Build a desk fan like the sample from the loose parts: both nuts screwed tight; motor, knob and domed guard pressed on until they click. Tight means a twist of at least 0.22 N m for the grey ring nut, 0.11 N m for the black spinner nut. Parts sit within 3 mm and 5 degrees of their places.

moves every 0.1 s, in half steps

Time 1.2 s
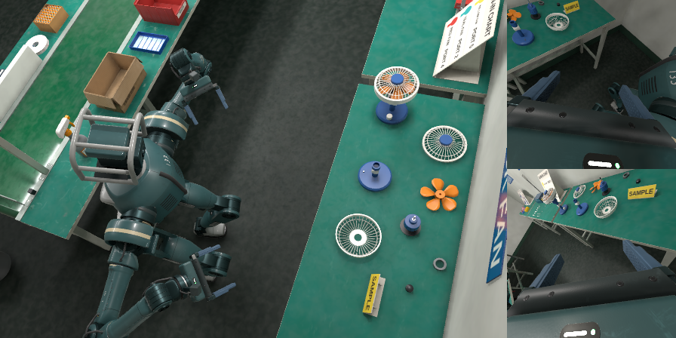C561 R420792321571551548533536413110e319800270 L404783451535563431408508461110e379810532

hold
R500496500 L500496500
R500486500e500486500 L500486500e500486500
R500472500e498468500 L500470500e502472498
R500458500e498456500 L500458500e502458500
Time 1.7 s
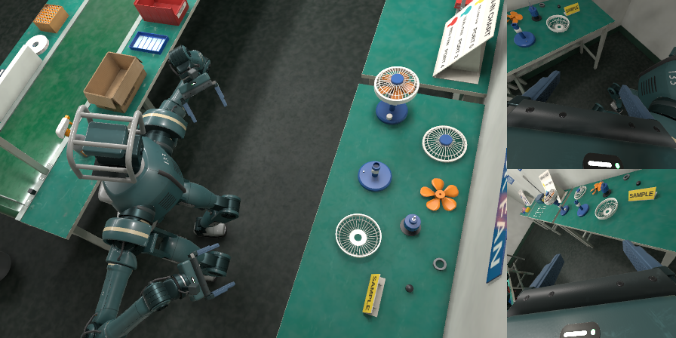C561 R420787321571551548533536413110e319797270 L404778452535563431408508461110e378807532

R500448500e506456500 L500448500e490444504
R500446500e508458498 L500446500e486440507
R500452500e504458500 L500452500e494450502
R500458500e500458500 L500458500e502458500
R500458500e500458500 L500456500e498456500
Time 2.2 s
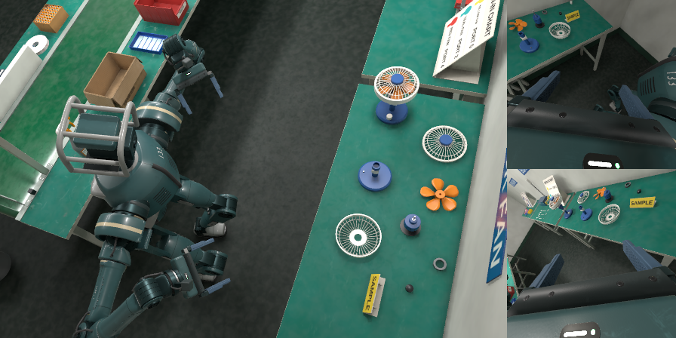C561 R420774321571551548533536412110e320785270 L404765452535563431408508461110e377793533

R500458500e500458500 L500458500e498456500
R500458500e500458500 L500458500e500458500
R500460500e500458500 L500460500e502460500
R500460500e500458500 L500458500e502460500
R500460500e498458500 L500460500e502460500
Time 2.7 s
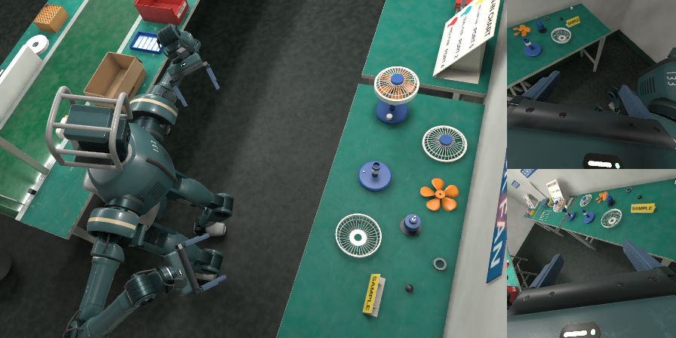C561 R420764321571551548533536412110e320774270 L404755452535563431408508461110e376781533

R500466500e494456500 L500466500e512472495
R500478500e490462502 L500480498e520488491
hold
L500500500
hold
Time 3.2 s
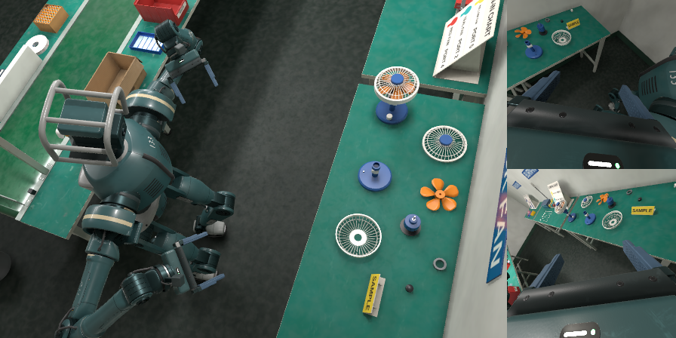C561 R420759321571551548533536412110e319767270 L404750451535563431408508461110e379778532

hold
hold
R512514503494504504496 L514508503502492502500
R524532509488506509488 L530520508504484502500
R539552514483510515500 L549532514506476504500
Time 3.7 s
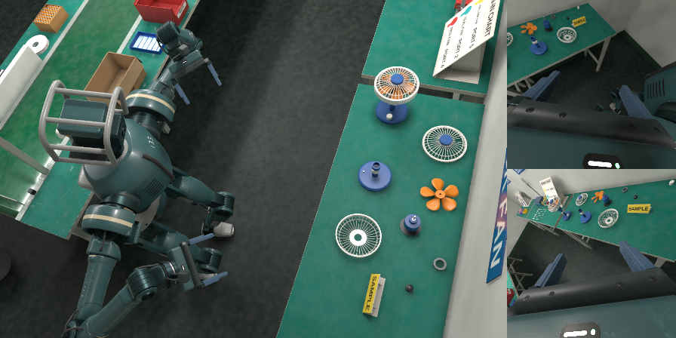C561 R423764322570557542529532410098e323768270 L408753453539565435411508454110e379778532

R547564516477514519491 L561540519506470506500
R553570515475516521500 L567544521508468508500
R555572517475516523491 L569546521508466508500
R555572517475516523500 L569546521506464508500
R553572517475516523492 L567548521506464510500
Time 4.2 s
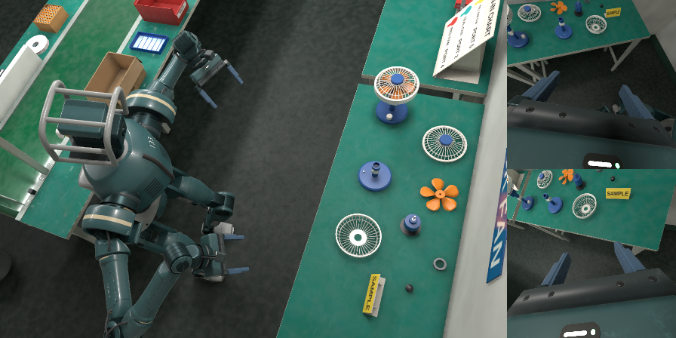C561 R437783327561577518511514402076e351775272 L426765458551572453429505430110e377780532

R549568518477514523500e594506531 L567548521506464510500e484470509
R545562516479514523497 L567546523506464508500e510488498
R535546510485510517500 L569544521504464508500
R522532509491506510500 L569544521502464510500
R510516503494504506500 L565546519502464510500
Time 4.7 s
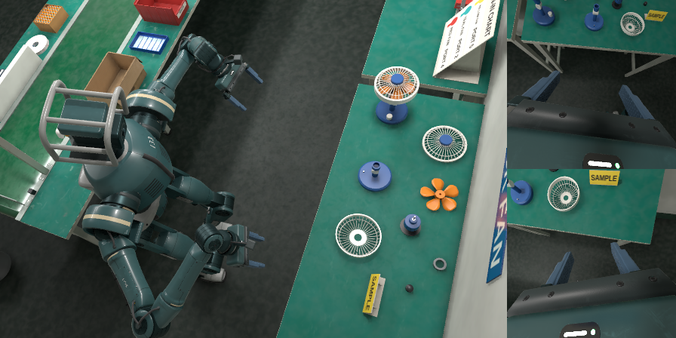C561 R446795330550587501500501400070e370776279 L443777464556578472452503412110e382779531

L565546521502464510500
L567546521503464512500
L565546521501464512500
R500500500 L561544519500466510500
L555538517500468508500
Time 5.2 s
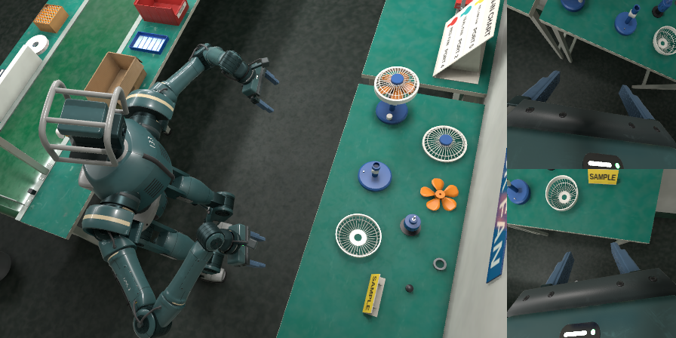C561 R446796330549587499500500400070e371776280 L461790470552585493486501401110e393786523

L543530512500476506500
L528520509500484504500
L514510505500492502500
hold
hold
hold
